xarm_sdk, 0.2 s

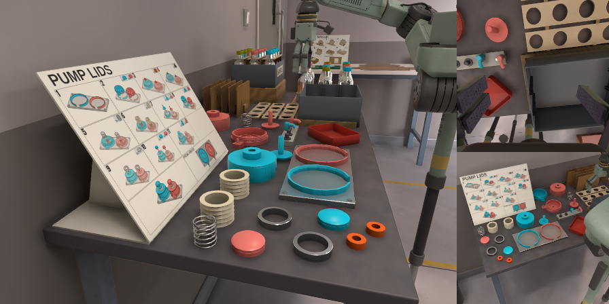R 496 -322 182, 0 0 -100, -38 -92 0, 120. Base. Camera 712 797 315, 4 -94 -35, -100 -3 -2
arm.set_servo_cartesian([496.0, -322.2, 182.5, 179.8, 0.2, -22.4])
arm.set_gripper_position(850)
base.move(0.0, 0.0, 0.0)

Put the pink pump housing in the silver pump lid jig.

arm.set_servo_cartesian([533.5, -286.6, 162.5, 180.0, -0.3, -30.9])
base.move(-0.1, 0.1, 0.0)
